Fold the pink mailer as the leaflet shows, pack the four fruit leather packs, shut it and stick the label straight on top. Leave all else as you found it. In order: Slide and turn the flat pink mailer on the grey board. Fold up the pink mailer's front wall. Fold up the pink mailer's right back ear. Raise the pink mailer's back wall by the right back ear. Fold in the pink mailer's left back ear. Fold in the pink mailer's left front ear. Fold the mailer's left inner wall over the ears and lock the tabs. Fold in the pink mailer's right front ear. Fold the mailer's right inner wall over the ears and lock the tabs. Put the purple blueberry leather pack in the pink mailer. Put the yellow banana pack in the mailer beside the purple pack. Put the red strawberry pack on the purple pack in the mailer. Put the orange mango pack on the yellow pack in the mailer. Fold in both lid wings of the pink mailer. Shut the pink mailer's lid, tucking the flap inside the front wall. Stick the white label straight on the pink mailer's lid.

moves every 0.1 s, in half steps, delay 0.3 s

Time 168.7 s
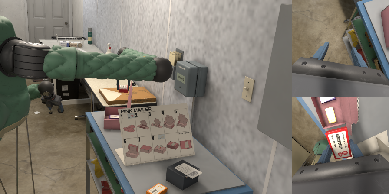C519 R468649717499600499600501506053e510583600 L365685716511582557598502479070e239673666

R476572572
R476572572e434540579
R474574572
R476570572503498499500
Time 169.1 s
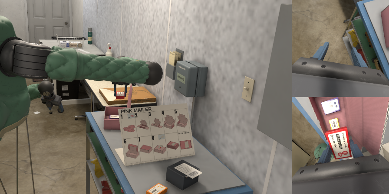C519 R463664732499600499600501506053e502590612 L365685716511582557598502479070e239673666

R476574572
R479572571
R482556555
R493524523
